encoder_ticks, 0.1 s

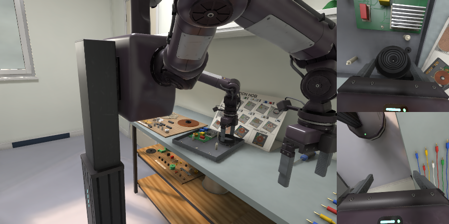R joints 53 133 -63 126 -74 18 -164, 201 -520 213, 0 0 -100, 97 -25 0, 110. L joints 86 -8 -113 43 -71 14 65, 572 -25 47, 0 0 -100, 98 18 0, 92. Torso joints 759. Base. Camera -280 -662 466, 55 79 -27, 82 -57 2
2650,3566,1333,3484,1211,2256,182,110,3030,1954,761,2537,1238,2202,2783,92,759,0,0,2048

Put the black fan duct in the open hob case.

2650,3565,1333,3483,1212,2256,182,110,3024,1948,758,2526,1241,2203,2779,90,759,0,0,2048
